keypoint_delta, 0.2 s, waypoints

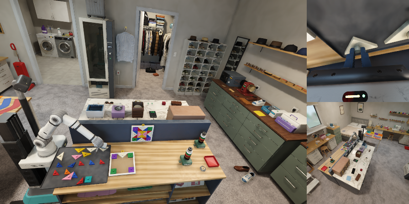R -363 1218 972, 5 89 45, -100 0 10, 14. Base. Camera 1255, 7 53 85, 99 -13 0

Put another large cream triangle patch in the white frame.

R502482499489501498517500497 B500500500
